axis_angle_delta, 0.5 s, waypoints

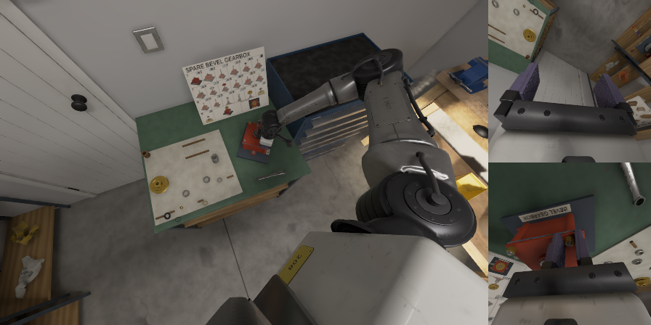R 392 -381 929, 0 0 -100, -47 88 0, 20. L 486 395 1433, 0 0 -100, 0 100 0, 94. Base. Head -45 68. Camera 200 -40 1627, 26 -26 -93, -71 -71 0

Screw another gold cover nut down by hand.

right position: 0.0 0.0 0.0; rotation: -0.15 -0.08 -0.98 0.2; gripper: 0.7
left position: 0.0 0.0 0.0
base: 0.0 0.0 0.0
